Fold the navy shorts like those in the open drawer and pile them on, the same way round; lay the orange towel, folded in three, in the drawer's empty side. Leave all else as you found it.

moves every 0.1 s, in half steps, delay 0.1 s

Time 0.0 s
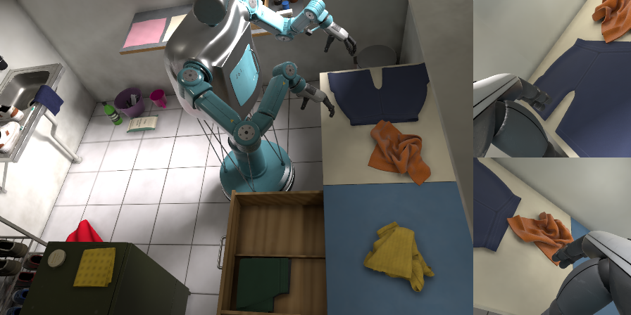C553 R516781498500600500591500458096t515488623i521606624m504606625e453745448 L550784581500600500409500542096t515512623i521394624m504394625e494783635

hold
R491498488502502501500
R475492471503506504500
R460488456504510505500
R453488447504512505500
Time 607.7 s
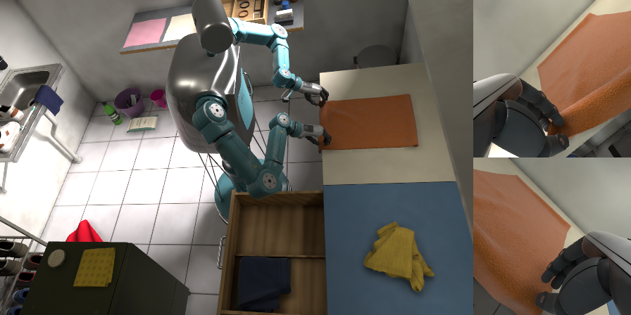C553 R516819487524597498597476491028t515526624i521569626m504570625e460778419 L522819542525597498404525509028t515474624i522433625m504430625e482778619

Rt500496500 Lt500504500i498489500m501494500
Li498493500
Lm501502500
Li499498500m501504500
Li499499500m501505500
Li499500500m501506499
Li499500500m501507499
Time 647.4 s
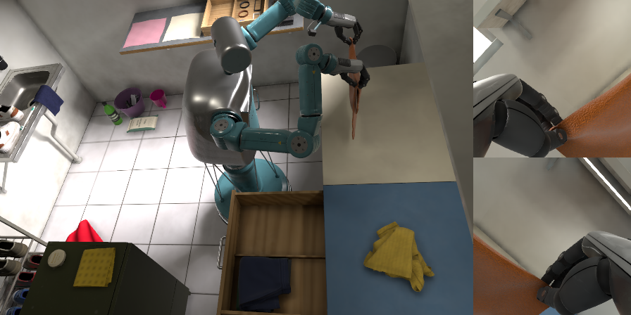C553 R551739483524597498597476491001t516540623i520557625m504556624e500749437 L555739540525597498404525509002t516459622i521443625m504441625e506730608

B500501496
B500503490
B501505483
B501506476
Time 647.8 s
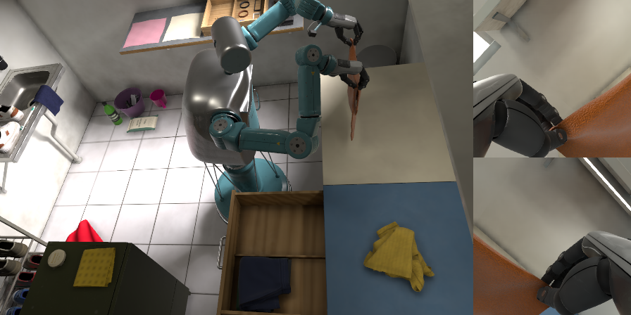C553 R550739481524597497596475489001t516540623i520557625m504556624e499749436 L556739538525597497404525511002t516459622i521443625m504441625e508730608

B501508469
B501510462
B501511455
R500500500 B502513450
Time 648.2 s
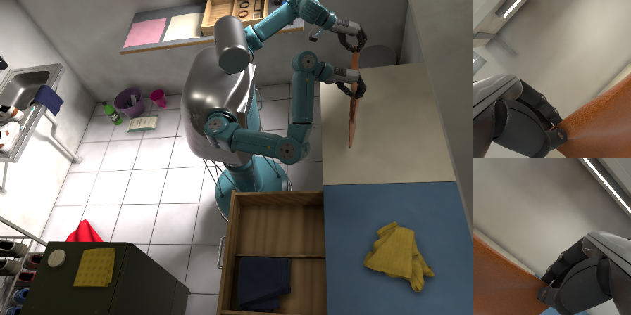C553 R545739471524597495595475480001t516540623i520557625m504556624e491749432 L557739526524597495405525521002t517459622i521443625m504442625e515730602

B502514445
B502516439
B503517434
B503518431
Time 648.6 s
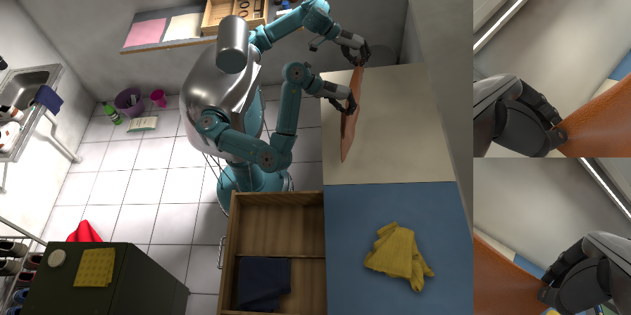C553 R533739452523597490589475461001t516541623i520557625m504556624e470749424 L556739504523597490412525540001t517459622i521443625m504442625e532730584

Lt500485494 B503519427
B503519424
B504520422
B504521420
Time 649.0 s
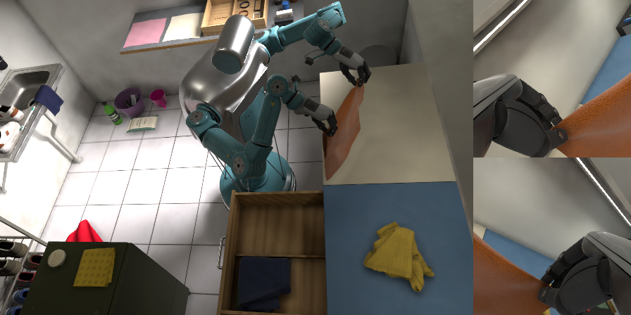C553 R515739434520597485577475441001t515541623i520557625m504556624e447749421 L549739479520597485423525559001t518459622i521443625m504442625e544730563

B504521418
B503521417
Li499512496 B503521418
B504521419
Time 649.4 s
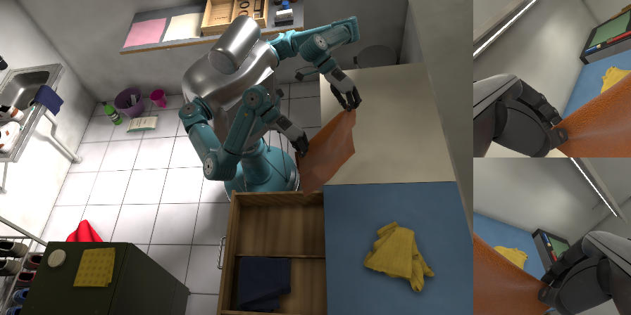C553 R490739419515597481560475424001t515541623i520557625m504556624e422749425 L535739454515597481441525577001t518459623i521443625m504442625e552730537

Li499512495 B504521420
Lm500506498 B503520421
B503519424
B503519427
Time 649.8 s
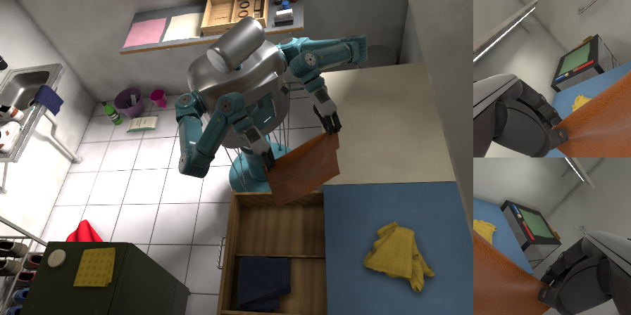C553 R468739412511597478542475413001t514541623i520557625m504556624e405749431 L519739437511597478458525588001t518459623i520443625m504443625e553730517

B503518431
B503517435
B502515440
B502514445
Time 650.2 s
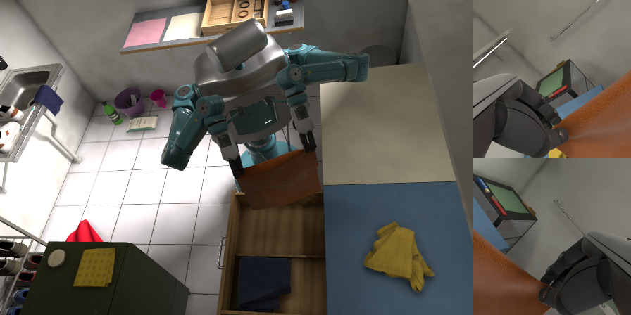C553 R445739410506597476523475406001t514541623i520557625m504556624e386749442 L500739424506597476478525594001t519459623i520443625m504444625e550730494

B502513450
B502511456
B501509462
B501508469
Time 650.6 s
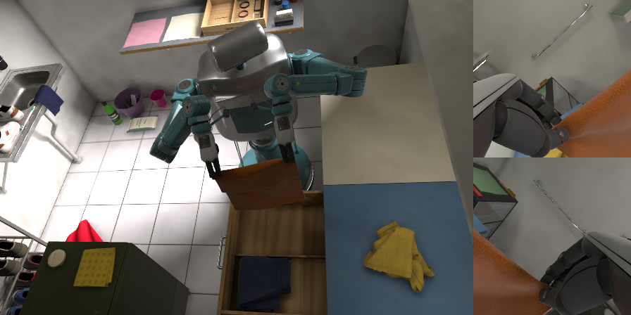C553 R427739412502597476507475403001t514541623i520556625m504556624e373749454 L484739416502597475493525597000t519459623i520443625m504444624e543730476

B501507476
B500505483
Lt498485494 B500502490
hold
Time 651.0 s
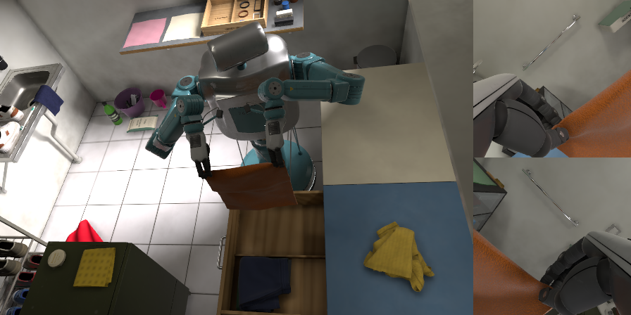C553 R421739413500597475502475403001t514541623i520556625m504556624e369749459 L478739415500597475499525597000t519459623i520443625m504444624e541730470

Li500513495
hold
hold
Lt498484494
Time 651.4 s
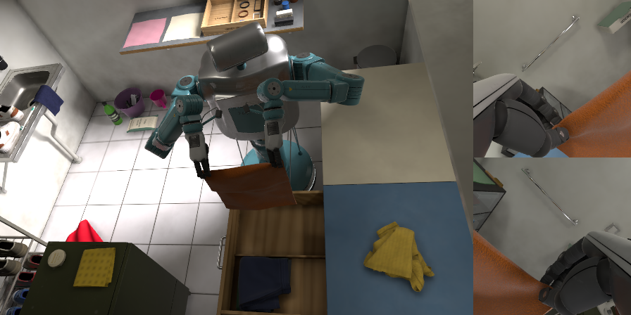C553 R421739413500597475502475403001t514541623i520556625m504556624e369749459 L478739414500597475499525597000t519459623i521443625m504444625e541730470

hold
hold
hold
Li499514495m500506497
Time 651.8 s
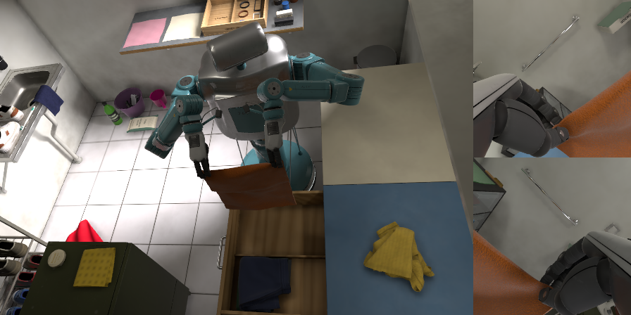C553 R421739413500597475502475403001t514541623i520556625m504556624e369749459 L478739414500597475499525597000t520458623i521442625m504444625e541730470

hold
Lt498484493
hold
hold
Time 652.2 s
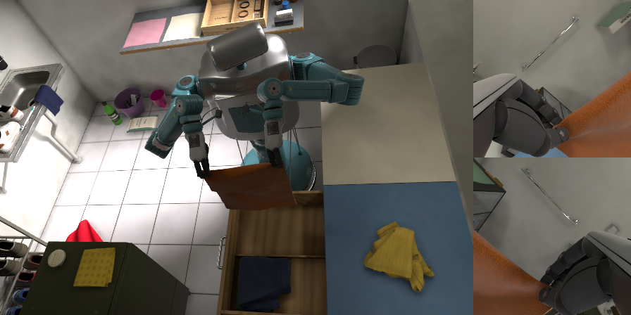C553 R421739413500597475502475403001t514541623i520556625m504556624e369749459 L478739414500597475499525597000t519459623i521443625m504444625e541730470

hold
hold
R511508497500502500500e500496500 L511506492500502500500
R522514494502504501500e502486501 L522514485502504501500
R527518492503506499500e504480502 L529518479503504499500
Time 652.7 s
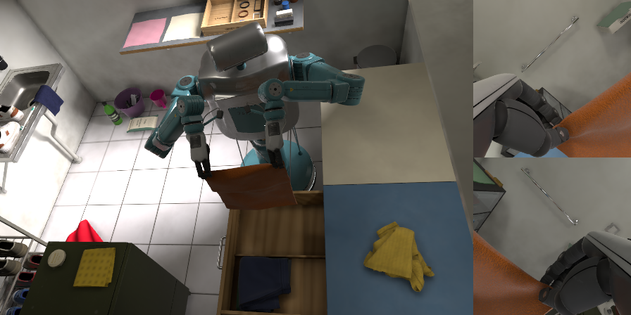C553 R423741413500597476500476403001t514541623i520556625m504556624e369748459 L480741413500597476500524597000t519459623i521443625m504444625e543731471

R525516491503506499500e504482502 L527518480503504499500
R522520494503504499500e504482502 L523518483503506499500
R523520492503504499500e504482502 L521520482504506502500
R521520491503504499500e504482502 L521520482504504502500
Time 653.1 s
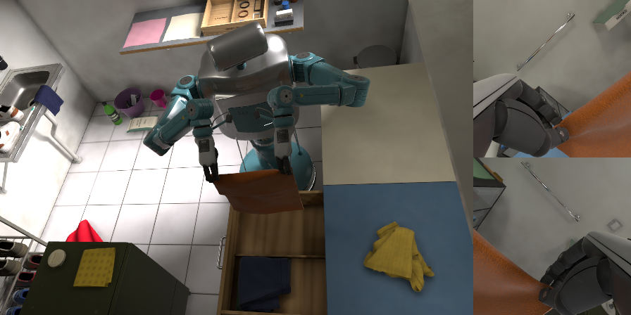C553 R428745411499598478497478402001t514541623i520556625m504556624e370744459 L485744409499598478504522597000t519459623i521443625m504444625e546735472

R518520492504504500500e506484501 L518522483504504500500
R516522491504504500500e507492499 L516522484504504497500
R514522492504504500500e507496499 L516522484503504499500
R510524490505502498500e505500498 L513524484504502500500
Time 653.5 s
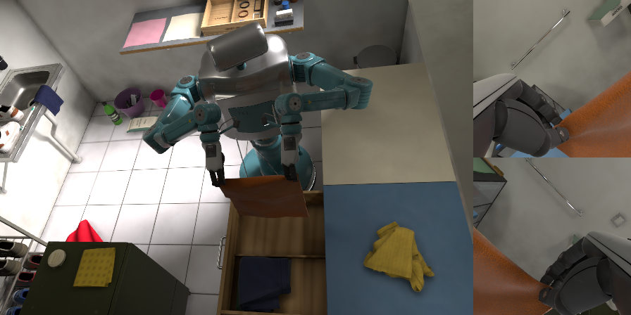C553 R431749409498598481494481402001t514541623i520556625m504556624e371742459 L488749406499598481506519598000t520459623i521443625m504444625e548737472

R509524491505502498500e500502500 L508524486504502500500
R506526489504502500500e503502499 L505526487505502498500
R506524489504502500500m500494498 L505526487504502500500
R506528489505500498500 L504526488506502501500
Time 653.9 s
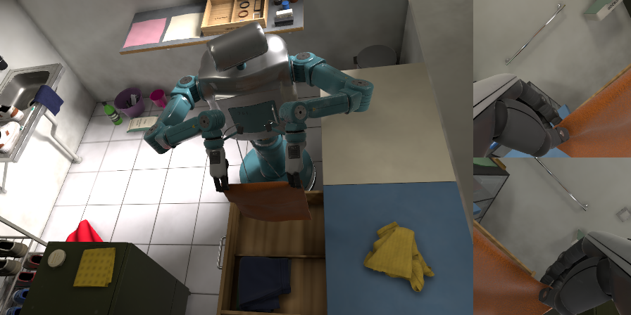C553 R433754407498599485492484402001t514541623i520556625m504556624e372742459 L490754403499599484508516598000t520459623i521443625m504444624e549740471

R504528488505500498500 L505528487507500499500
R502528488507502499500 L503530486507500499500
R503530490507502499500 L502530488507502499500
R503530490507500499500 L502530488507502499500
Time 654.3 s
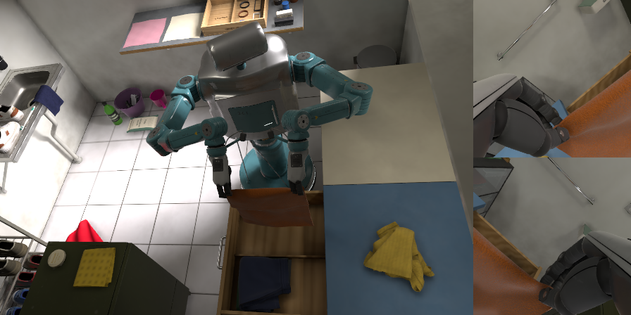C553 R434761405499600490491490401000t514541623i520556625m504556625e374745458 L491761400499600490509510599000t520459623i521443625m504444624e548743470

R501532489507500499500 L502530488507500499500
R500534487510502499500 L502532488508500498500
R502534488510502499500 L502534488510500499500
R501534489509500500500 L500534487509500500500
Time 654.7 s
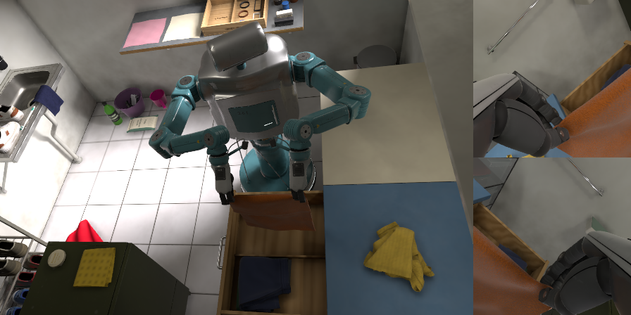C553 R434768402500600497490497401000t514540623i520556625m504556625e375749457 L491768398500600497509503600000t519459623i521443625m504444624e546746469

R501534489509500500500t504517493 L500534487509500500500
R499534488510500499500 L499536488510500499500
R499534488510500499500 L499534490510502499500
R499522493 L499522493
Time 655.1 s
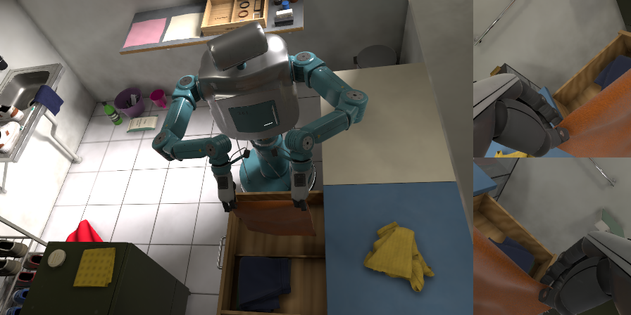C553 R435776400500600504491504401000t514540623i520556625m504555625e377752457 L491776395500600504509496599000t519459623i521443625m504444624e543749467

hold
R501500503500500500500 L502500501500500500500
hold
R498500499
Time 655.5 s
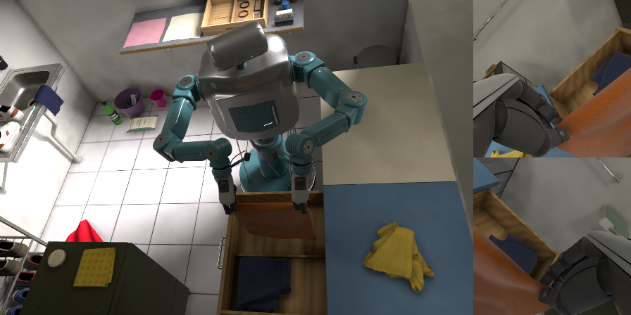C553 R435777400500600505491505401000t514540623i520556625m504555625e377753457 L491777395500600505510495599000t519459623i521443625m504444624e543749467

hold
hold
hold
hold
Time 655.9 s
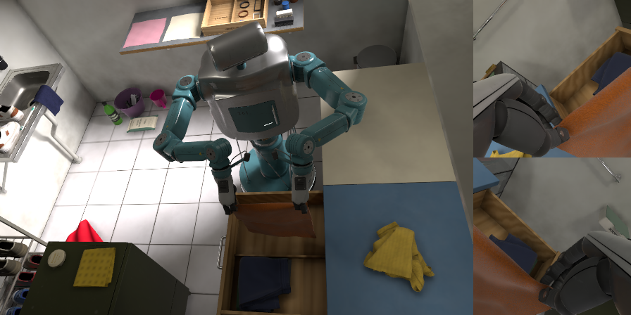C553 R434777400500600505491505401000t514540623i520556625m504555625e377753457 L491777395500600505510495599000t519459623i521443625m504444624e543749467

hold
hold
hold
hold
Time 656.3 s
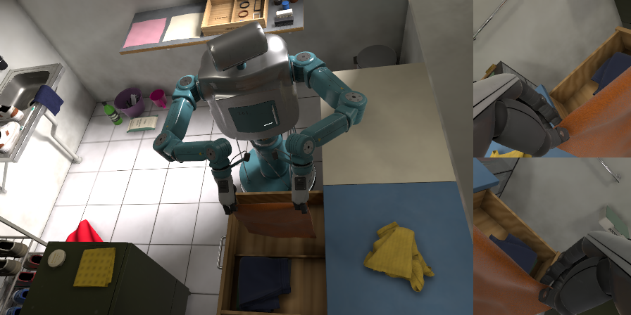C553 R434777400500600505491505401000t514540623i520556625m504555625e377753457 L491777395500600505510495599000t519459623i521443625m504444624e543749467

hold
hold
hold
hold
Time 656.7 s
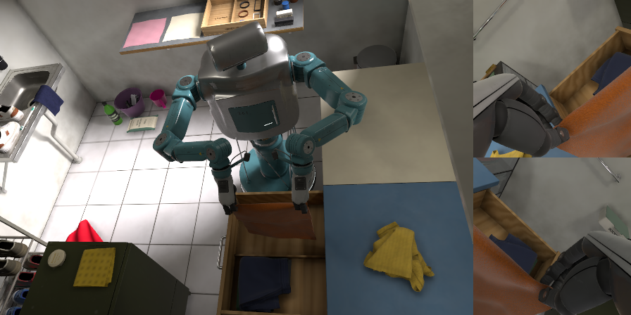C553 R434777400500600505491505401000t514540623i520556625m504555625e377753457 L491777395500600505510495599000t519459623i521443625m504444624e543749467

hold
hold
hold
hold
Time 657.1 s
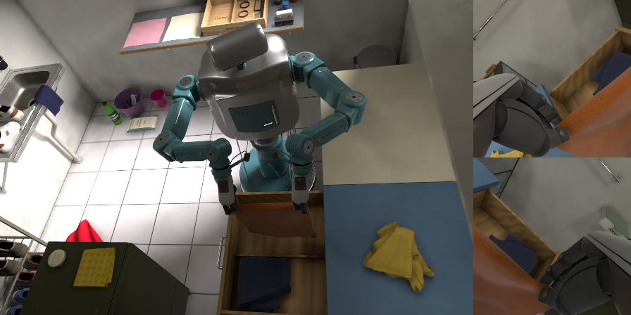C553 R434777400500600505491505401000t514540623i520556625m504555625e377753457 L491777395500600505510495599000t519459623i521443625m504444624e543749467

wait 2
R499500490 L497500489
R497500480498502499500 L496500478
R498502478 L496502473498502499500
R499504481497502501500 L497504476497502501500
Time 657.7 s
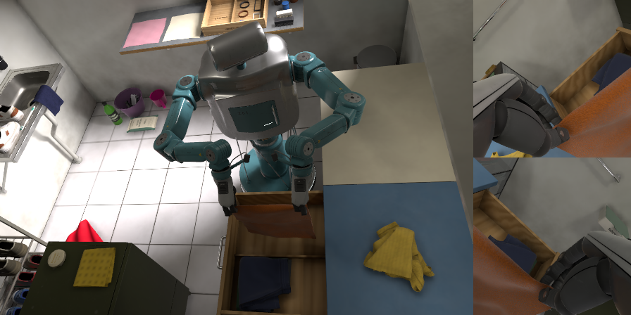C553 R434777397501600504490504401000t514540623i520556625m504555625e378752457 L491777392500600505510495599000t519459623i521443625m504444624e540749465

R498504483497502501500 L497506480497502501500
R497504485497502501500 L498506483497502501500
R498508487497502501500 L497506485
R499508490 L498506487496500500500
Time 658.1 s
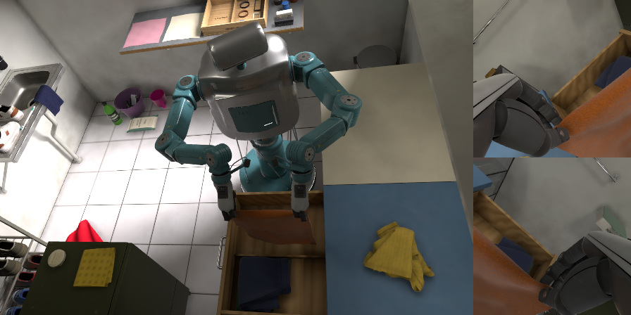C553 R434777394500600503489503401000t514540623i520556625m504555625e379753456 L490778388500600503511497599000t520459623i521443625m504444624e538749465

R499508493497500501500 L498506492
R500508496496500500500 L501508494497502501500
R499508497 L499508497497502501500
R500510500 L500510500
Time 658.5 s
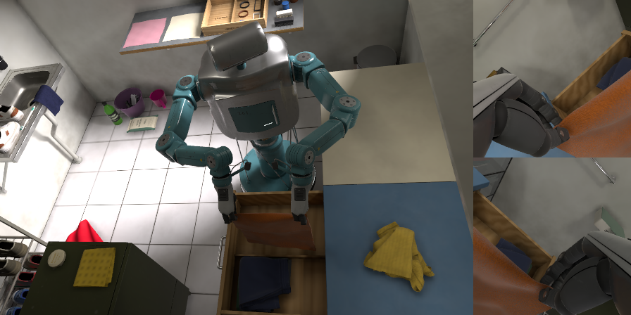C553 R434779392500600500488500401000t514540623i520556625m504555625e379754456 L490779386500600501512499599000t520459623i521443625m504444624e538751464

R500510504498502499500 L501512503498500499500e508500502
R499512506497502501500e490502501 L500512504497500501500
R499514506497500501500 L501512507
R501514510 L501514510
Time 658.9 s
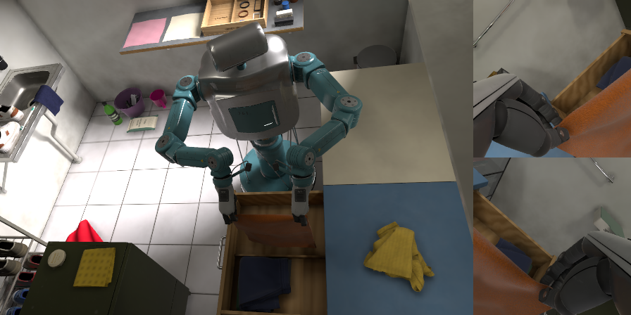C553 R433782393500600499487499401000t514540623i520556625m504556625e377755457 L490782386500600499512501599000t520459623i521443625m504444624e540752465

R501516512 L501518512498500499500
R501516512497500501500 L501518512
R501516514 L501516514497500501500
R502516517497500501500 L502516517497500501500
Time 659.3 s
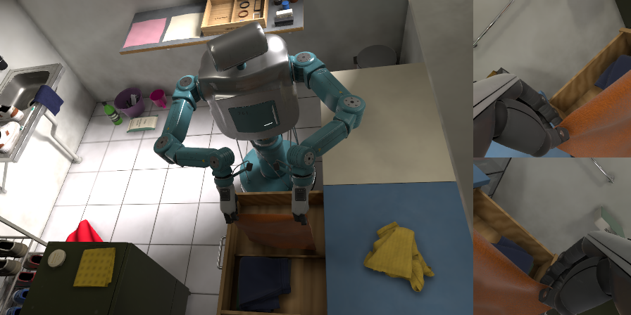C553 R434785395500600497488497401000t514540623i520556625m504556625e375758457 L490785389500600498512502599000t520459623i521443625m504444624e543754466

R503518520 L502516522497500501500
R501518523497500501500 L503516524497500501500
R502518526 L503516529497500501500
R503518529497500501500 L503518531497500501500
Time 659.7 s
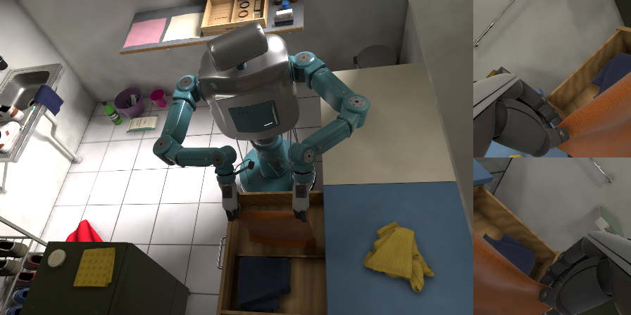C553 R434789399499600495488495401000t514540623i520556625m504556625e373760458 L491788393499600495512505599000t520459623i521443625m504444624e547756468

R503520531497498501500 L503520531497500501500
R503520531497498501500 L503520531497498501500
R503520529 L502522530
R503520529498500499500 L502522530498500499500
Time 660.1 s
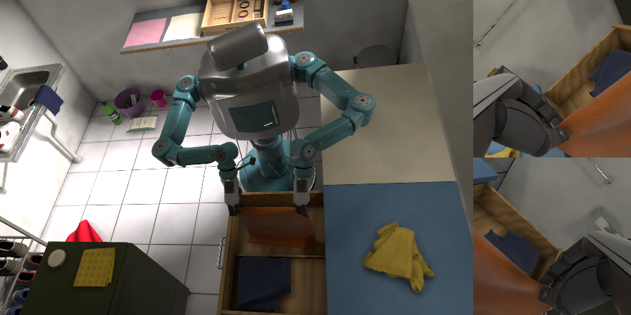C553 R435793406499600493489493401000t514540623i520556625m503556625e370763458 L491793399499600493511507599000t520459623i521443625m504444624e552759471

R503522529 L502524530
R503524529e489510503 L503524531500498500500
R503526529499498502500e491510504 L503526531500498500500e519506515
R503526529e491512504 L505528532
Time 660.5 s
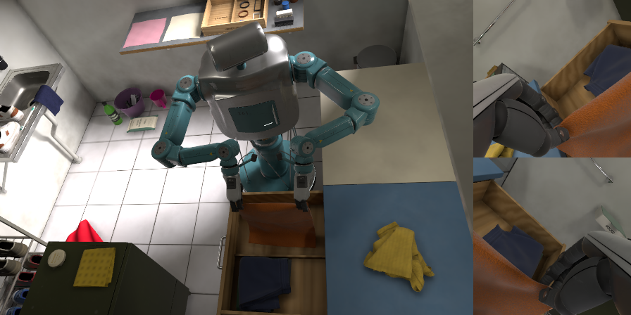C553 R435797412500600492489492401000t514540623i520556625m503556625e369766459 L492797406499600492510508599000t520459623i521443625m504444624e556762474

R503528531 L502526533
R503528531500500500500 L502528533500498500500
R503528529 L503528531
R503528529500498500500 L503528531
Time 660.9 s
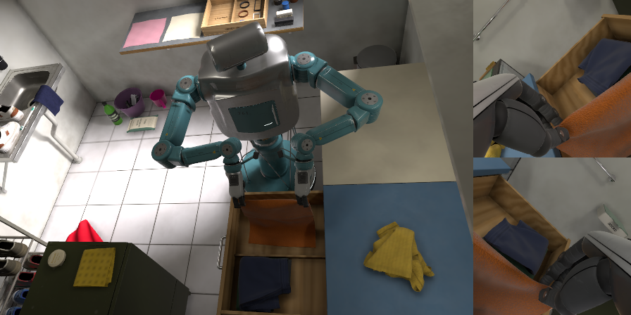C553 R436803418499600491490491401000t514540623i520556625m503556625e367769460 L492803413499600491510509599000t520459623i521443625m504444624e559764477

R503528529 L502526530
R503526529 L503526529500500500500
R502524526 L504524527
R503524524 L502524526
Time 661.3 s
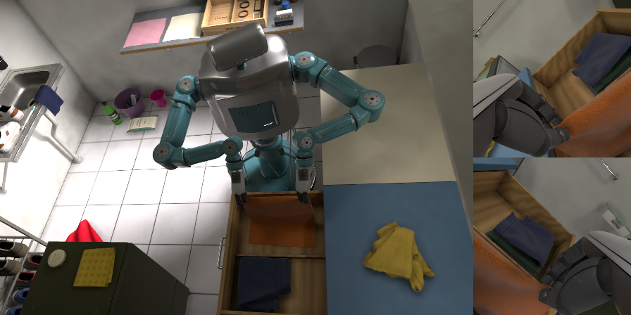C553 R437810425499600491491491401000t514540623i520556625m503556625e367774461 L493810420499600491509509599000t520459623i521443625m504444624e563768481

R503522524 L503524524
R503522524 L503522524
R503522524503500499500 L503522524503500499500
R503522524504500500500 L501522523
